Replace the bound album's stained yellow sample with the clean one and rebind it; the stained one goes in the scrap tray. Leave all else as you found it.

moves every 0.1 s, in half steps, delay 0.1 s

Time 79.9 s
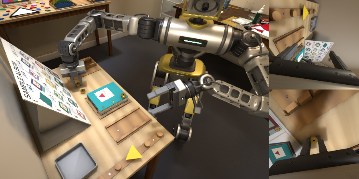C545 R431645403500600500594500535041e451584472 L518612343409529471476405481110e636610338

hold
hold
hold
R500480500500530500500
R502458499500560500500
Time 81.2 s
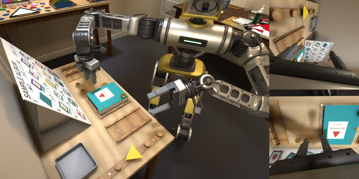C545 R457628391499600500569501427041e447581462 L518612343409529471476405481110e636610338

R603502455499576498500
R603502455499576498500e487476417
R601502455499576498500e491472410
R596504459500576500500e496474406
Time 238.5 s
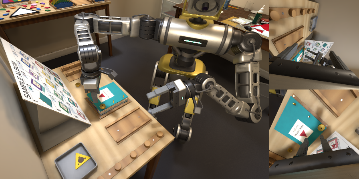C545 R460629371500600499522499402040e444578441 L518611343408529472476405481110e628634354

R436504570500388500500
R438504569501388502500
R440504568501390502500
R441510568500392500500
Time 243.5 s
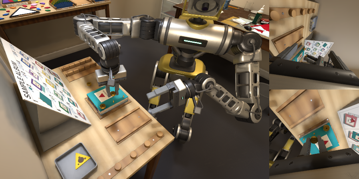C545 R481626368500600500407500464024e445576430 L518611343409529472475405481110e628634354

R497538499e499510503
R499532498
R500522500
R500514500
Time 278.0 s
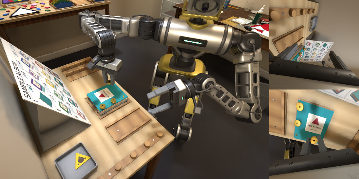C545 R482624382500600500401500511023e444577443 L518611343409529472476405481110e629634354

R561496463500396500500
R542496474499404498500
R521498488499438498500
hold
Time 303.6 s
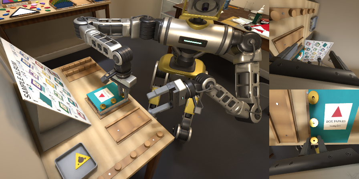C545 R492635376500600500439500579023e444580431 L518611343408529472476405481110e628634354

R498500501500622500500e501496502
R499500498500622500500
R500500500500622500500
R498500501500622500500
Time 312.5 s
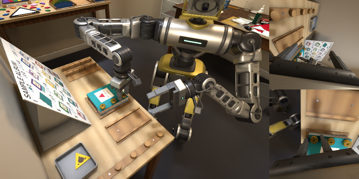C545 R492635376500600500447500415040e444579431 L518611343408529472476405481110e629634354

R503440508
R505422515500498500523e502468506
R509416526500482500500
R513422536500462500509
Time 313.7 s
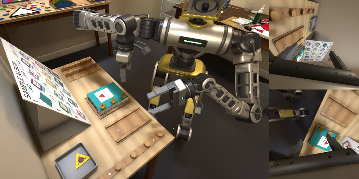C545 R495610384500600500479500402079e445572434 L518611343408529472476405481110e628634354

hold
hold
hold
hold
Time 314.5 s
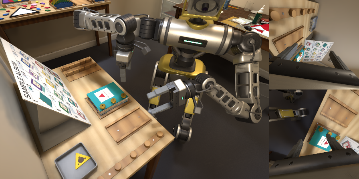C545 R495610384500600500479500402079e445572434 L518611343408529472476405481110e628634354

done
